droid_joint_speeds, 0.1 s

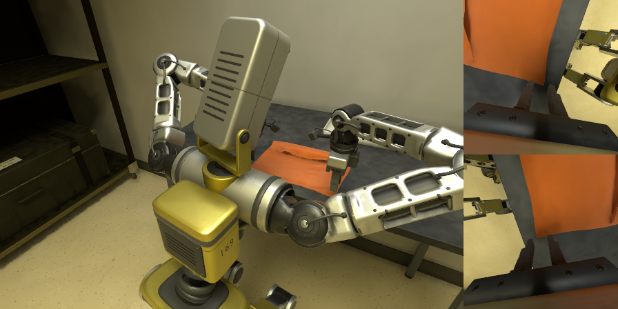R joints 142 54 -118 130 -58 85 -29, 303 -193 48, 2 0 -100, 99 12 2, 28. L joints 140 32 -109 129 -51 74 1, 272 86 47, 1 0 -100, -99 -11 -1, 28. Torso joints 223. Base. Camera -356 -347 554, 66 53 -54, 60 -80 -5

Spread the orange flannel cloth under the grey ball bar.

[-0.14, 0.00, -0.05, 0.25, -0.31, -0.30, 0.24, 0.75, -0.14, -0.12, -0.13, 0.12, -0.27, -0.23, 0.18, 0.75, 0.000, 0.000, 0.000, 0.00]
